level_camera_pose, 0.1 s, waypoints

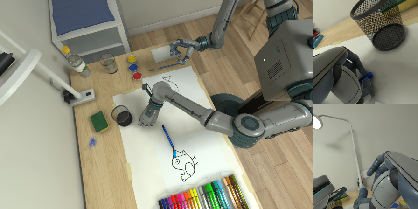R 51 588 438, -63 36 -69, -73 -57 37, 13, tips 17 25 104, 18 70 105, 6 36 87, -9 31 78, -18 32 71. L -87 792 219, -5 100 3, 57 1 82, 0, tips 18 -36 104, 20 -55 102, 7 -34 81, -8 -30 73, -17 -31 64. Camera 788, -4 93 36, 100 4 0
R513647360437536431427443537013t500500500i500500500m500500500r500500500l500500500 L478698305495600503557501582000t500500500i500500500m500500500r500500500l500500500

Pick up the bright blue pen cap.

R515651361443546432422444528013 L478697305495600503557500582000t501490494i501511493m500501496r500501496l501501496
